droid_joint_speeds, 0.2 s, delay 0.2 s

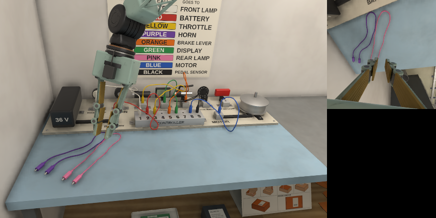R joints -52 59 73 29 51 56, 529 836 976, -28 24 -93, -40 -91 -11, 26. Torso joints 252. Base. Camera -120 771 1414, 86 -17 -49, -16 -99 6

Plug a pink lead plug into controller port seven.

[0.02, 0.23, -0.14, 0.69, 0.31, -0.11, 0.85, 0.000, 0.000, 0.000, 0.00]
